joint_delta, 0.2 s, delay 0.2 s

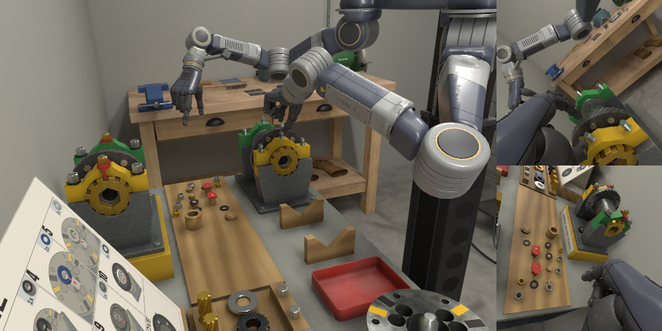R joints 53 71 -61 69 87 -83 -47, 569 -299 195, 0 0 -100, 57 82 0, 70, tips 15 -12 123, 15 104 124, 6 43 76, -10 40 66, -21 39 59. L joints 39 62 -76 109 90 -62 -32, 380 -33 212, 5 -29 -96, 3 96 -29, 63, tips 14 -41 121, 21 -92 125, 4 -147 108, -10 -40 66, -21 -39 60. Torso joints 637. Base. Camera 720 835 505, -25 -89 -39, -96 29 -5

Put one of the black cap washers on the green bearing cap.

R512484491538467527567482t500515500i499490501m500500499r500500500l500500500 L523511508513501484521483t501524503i494516500m499573507l501500500 B500500500
